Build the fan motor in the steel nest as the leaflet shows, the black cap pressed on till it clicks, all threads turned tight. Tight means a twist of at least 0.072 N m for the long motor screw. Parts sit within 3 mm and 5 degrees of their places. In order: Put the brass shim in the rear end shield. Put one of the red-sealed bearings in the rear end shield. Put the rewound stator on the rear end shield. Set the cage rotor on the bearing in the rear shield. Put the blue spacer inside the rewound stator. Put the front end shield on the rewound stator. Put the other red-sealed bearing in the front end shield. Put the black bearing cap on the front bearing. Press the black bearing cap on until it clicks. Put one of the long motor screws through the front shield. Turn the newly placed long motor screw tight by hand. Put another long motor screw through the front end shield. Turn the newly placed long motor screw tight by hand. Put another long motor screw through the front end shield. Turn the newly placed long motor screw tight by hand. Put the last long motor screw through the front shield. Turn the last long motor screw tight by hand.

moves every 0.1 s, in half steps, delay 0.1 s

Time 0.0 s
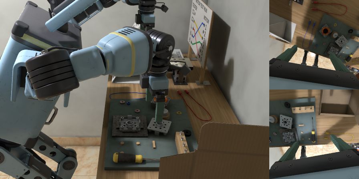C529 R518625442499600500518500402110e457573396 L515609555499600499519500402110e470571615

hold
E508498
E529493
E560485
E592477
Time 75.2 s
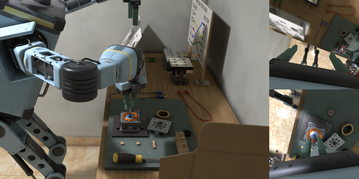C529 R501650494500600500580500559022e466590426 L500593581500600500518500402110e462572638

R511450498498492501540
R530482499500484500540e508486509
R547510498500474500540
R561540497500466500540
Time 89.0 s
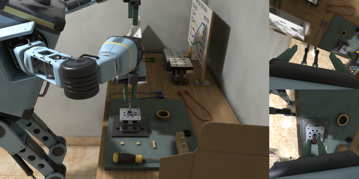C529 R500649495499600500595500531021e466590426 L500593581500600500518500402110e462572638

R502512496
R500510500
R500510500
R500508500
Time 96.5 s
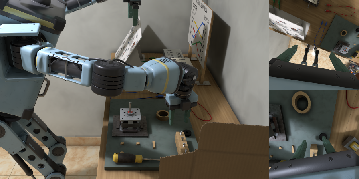C529 R553671485499600500596501528053e486602452 L501593581500600500518500402110e462572638

R535522496
hold
R504504500
hold
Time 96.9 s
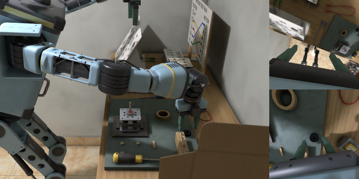C529 R558673485500600500596500528053e488604457 L500593581500600500518500402110e462572638

R500500500
hold
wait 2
R498514501
R499528503
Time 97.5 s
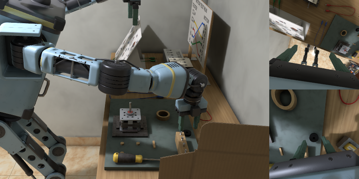C529 R558674485500600500596500528053e488605457 L500593581500600500518500402110e462572638

R499530503e501508506
R498522501
R500512500
hold
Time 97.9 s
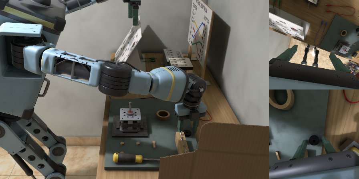C529 R558679485500600500596500528053e488606458 L501593581500600500518500402110e462572638

hold
R500500500500500500460
R498500501500500500460
R500500500500502500460
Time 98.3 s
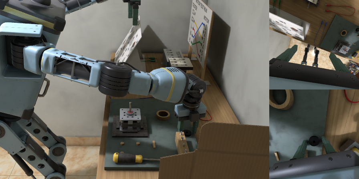C529 R558679485500600500596500528034e488606458 L501593581500600500518500402110e462572638

R500500500500502500490
R500500500500500500490
R499500498500498500490
hold
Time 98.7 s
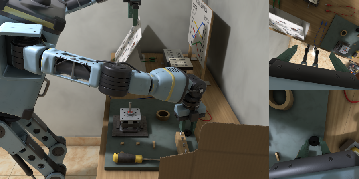C529 R558679485500600500596500527034e488606458 L501593581500600500518500402110e462572638

R500500500
hold
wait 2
R494482501
R484460505
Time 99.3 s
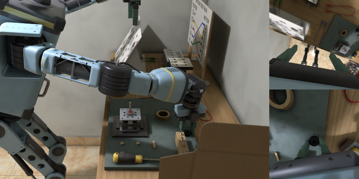C529 R557678485500600500596500528034e488606457 L501593581500600500518500402110e462573638

R461448509
R436450514500498500500
R422450518e469464439
R416450519501498502500e467466445
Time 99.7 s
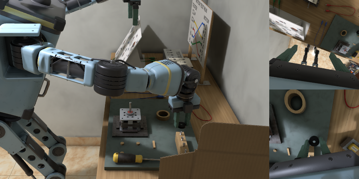C529 R545667488501600500596499529034e482598445 L500593581500600500518500402110e462572638

R413450521e465470449
R414450520501498502500
R414450520
R414452520499496503500
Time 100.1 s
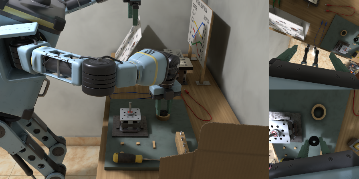C529 R526656492501600500595499530034e475593435 L501593581500600500518500402110e462572638

R410454521
R410458521501498502500
R416466519501498502500e478482478
R427478518
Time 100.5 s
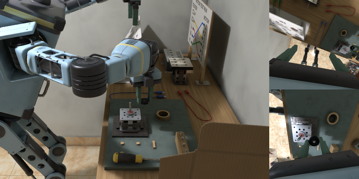C529 R507647497501600500595499532034e469590429 L500593581500600500518500402110e462572638

R448486514
R466492509
R483496503500498500500
R496498500500498500500
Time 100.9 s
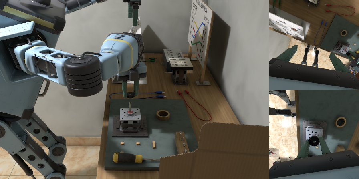C529 R499645499500600500595500533034e468589428 L501593581500600500518500402110e462572638

hold
R501500502
hold
hold
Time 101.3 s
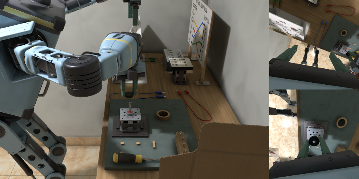C529 R499645499500600500594500533034e468589428 L501593581500600500518500402110e462572638

hold
R505508488
R509516476
R507518477
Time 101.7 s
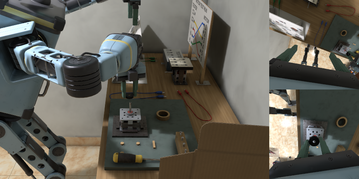C529 R500647496500600500594500533034e467590427 L501593581500600500518500402110e462572638

R505516485
R503514494
R502510499
R500508500
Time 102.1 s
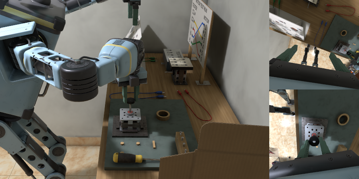C529 R500649494500600500594500533034e466591426 L501593581500600500518500402110e462572638

R500508500
R500506500
hold
hold
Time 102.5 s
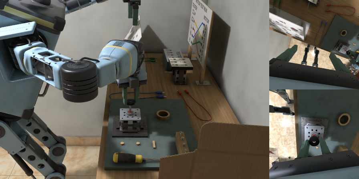C529 R500651494500600500594500533034e466592426 L501593581500600500518500402110e462572638

R500516500
R500532500
R499538498
R500536500
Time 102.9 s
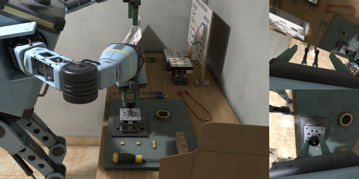C529 R500657494500600500594500533034e466594426 L501593581500600500518500402110e462572638

R500532500
R500524500
R499520498e500500500
R499516498
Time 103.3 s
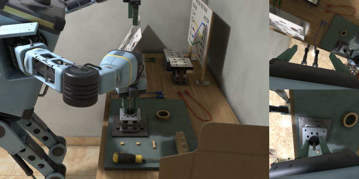C529 R500662494500600500594500533034e467595426 L501593581500600500518500402110e462572638

R499508498
hold
R499508498
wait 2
R500500500500500500500
hold
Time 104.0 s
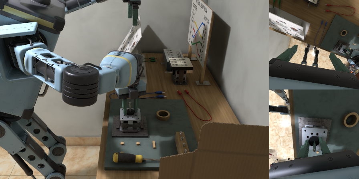C529 R500662494500600500594500533034e467595426 L500593581500600500518500402110e462572638

hold
hold
R500500500500500500510
R500500500500500500508
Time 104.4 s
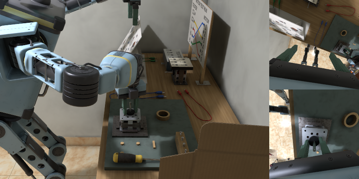C529 R500662494500600500594500533039e467595426 L500593581500600500518500402110e462572638

hold
hold
hold
R500496500
R499492498
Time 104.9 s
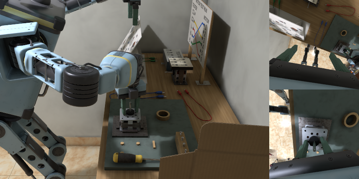C529 R500662494500600500594500533042e466595426 L501593581500600500518500402110e462572638

R500486500
R500486500
hold
hold
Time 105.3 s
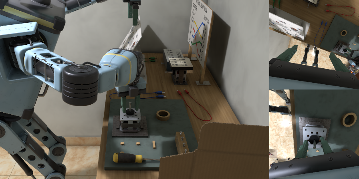C529 R500660494500600500594500533042e466594426 L500593581500600500518500402110e462572638

R500500500500500500474
hold
hold
hold
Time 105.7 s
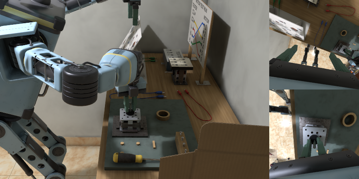C529 R500660494500600500594500533016e466594426 L501593581500600500518500402110e462572638

hold
R500504500
R500510500
R499514498
R499514498
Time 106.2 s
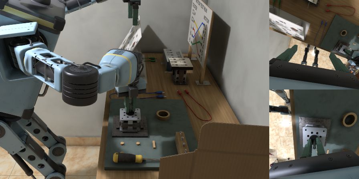C529 R500661494501600500594499533016e466595426 L500593581500600500518500402110e462572638

R498520497
R498524497
R498524497499500503500
hold
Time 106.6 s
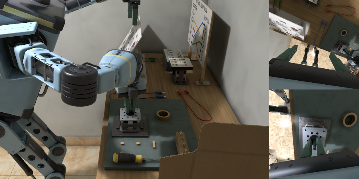C529 R500661494501600500594499533016e466595426 L500593581500600500518500402110e462572638

hold
R498502497
R498478497
R499440498
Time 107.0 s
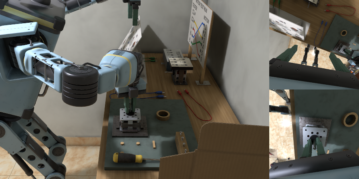C529 R500659494500600500594500533016e466595425 L501593581499600500518500402110e462573638

R499414498e495468499
R507424496500498500500e495466499
R520448491500496500504
R542484480500492500500
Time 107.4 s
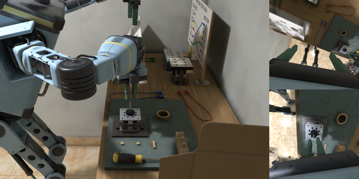C529 R502643493500600500594500534017e465589425 L500592581500600500518500402110e461572638

R562514471500486500500
R576528464500482500500
R583536460499480498500
R587540458499480498500
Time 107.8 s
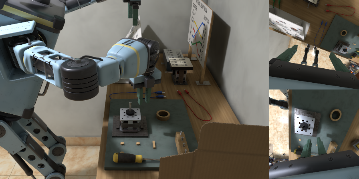C529 R520649484500600500588500548020e467591427 L500593581500600500518500402110e461572638

R587540458499482498500
R588538460499482498500e528510528
R585538459499480498500e530510531
R580534462499482498500e533512536
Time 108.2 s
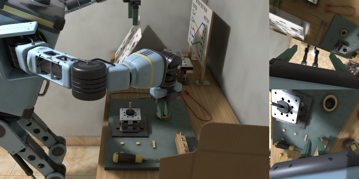C529 R536657476499600500581500558020e473594433 L501593581500600500518500402110e462572638

R567530468499484498500
R550522478499488498500
R531516486499492498500
R518506494
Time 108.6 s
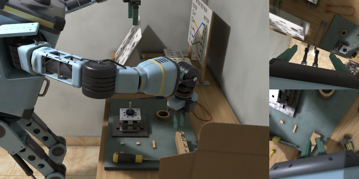C529 R548662471500600500576500566020e478597439 L501593581500600500518500402110e462572638

hold
hold
hold
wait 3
R500514500
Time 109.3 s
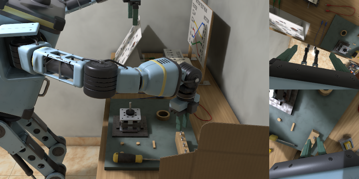C529 R548662471500600500575500566020e478597440 L501593581500600500518500402110e462572638

R498526501
R499528503
R501520502
R500512500
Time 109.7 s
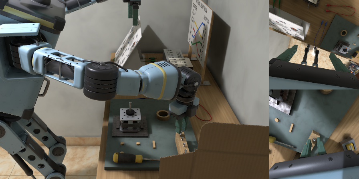C529 R548667471500600500575500566020e479599440 L501593581500600500518500402110e462572638

hold
hold
R500500500500500500480
hold
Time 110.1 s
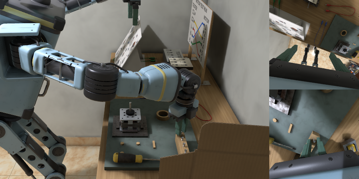C529 R548668471500600500575500566009e479600440 L501593581500600500518500402110e462572638

hold
hold
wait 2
R500474500
R500446500
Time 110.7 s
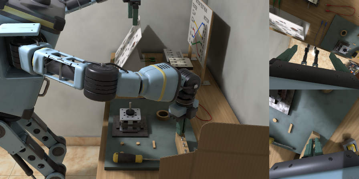C529 R548666471500600500575500566008e479599440 L501593581500600500518500402110e462572638

R498422501e498462497
R492414502501496502500
R474432506500478500500
R447462513500460500500
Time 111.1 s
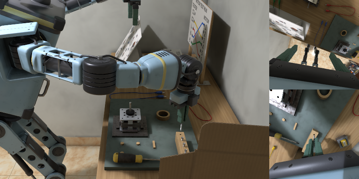C529 R547650471500600500573500568008e476592437 L500593581500600500518500402110e462572638

R422486521500440500500
R402500527500424500500
R394506530500418500500e454498453
R393508531499418503500
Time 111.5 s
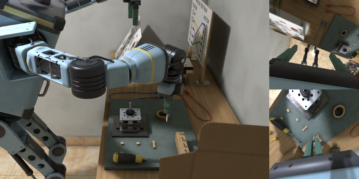C529 R526648477501600500525500597008e467591427 L500593581500600500518500402110e462572638

R391508532499416503500
R394508530501418502500
R402506527500424500500
R410506525500430500500
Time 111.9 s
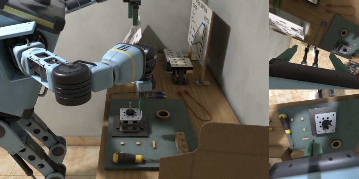C529 R506649483500600500471500596008e459593420 L501593581500600500518500402110e462572638

R434506518499448503500
R459504513499468503500
R481502507501484502500
hold
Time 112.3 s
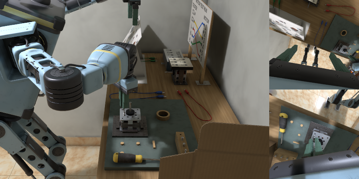C529 R493650486500600500441500580008e457594418 L500593581500600500518500402110e462572638

hold
hold
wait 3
R500502500
R500508500
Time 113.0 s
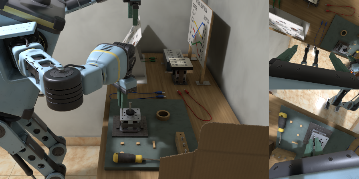C529 R493650486500600500440500580008e457594418 L501593581500600500518500402110e462572638

R500512500
R500512500
R502510499
R502510499
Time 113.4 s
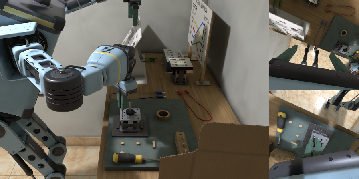C529 R493652486500600500440500580008e457595418 L501593581500600500518500402110e462572638

R500512500
R500512500
R500512500
R500510500e500496500
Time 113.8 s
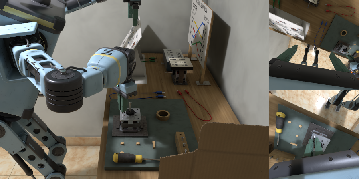C529 R493655486500600500440500580008e457595418 L501593581500600500518500402110e462572638

R500510500
R500510500
R500512500
R500512500
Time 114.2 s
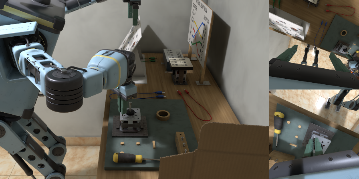C529 R493657486500600500440500580008e457595419 L501593581500600500518500402110e462572638

R499512498
R499510498
R500510500
R500512500
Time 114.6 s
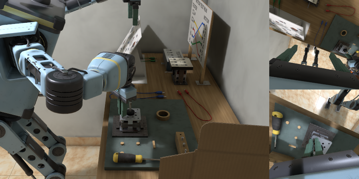C529 R493660486500600500440500580008e457596419 L501593581500600500518500402110e462572638

R500512500
R498512501
R498510501
R500510500
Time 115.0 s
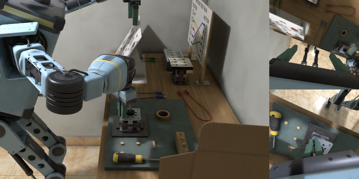C529 R493662486500600500440500580008e457597419 L501593581500600500518500402110e462572638

R500512500
hold
R500500500
R502500499
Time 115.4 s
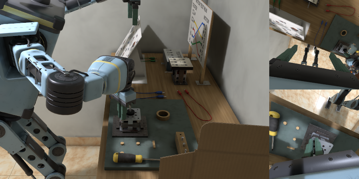C529 R493663486500600500440500580008e457597419 L500593581500600500518500402110e462572638

hold
hold
hold
hold
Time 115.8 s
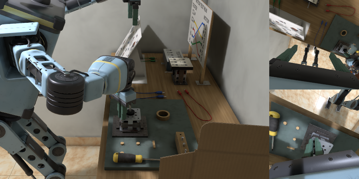C529 R493663486500600500440500580008e458597419 L500593581500600500518500402110e462572638

R502500499500544500500
R502500499500590500500
R502500499500606500500
R501500497500606500500e500496500
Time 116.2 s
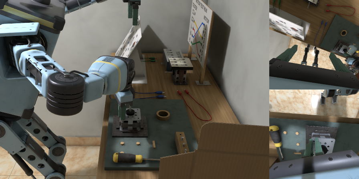C529 R493663487500600500488500599008e457598419 L500593581500600500518500402110e462572638

R502500496500608500500
R502500496500608500500
R502500496500608500500
R502500496500606500500
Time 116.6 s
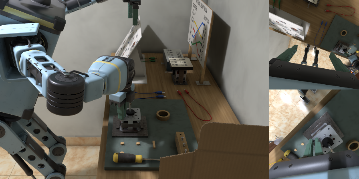C529 R493663487500600500563500578008e458598419 L500593581500600499518500402110e462572638

R502500496501608502500e497500499
R501500495501610502500
R501500495498610501500
R501500495498608501500e499500498
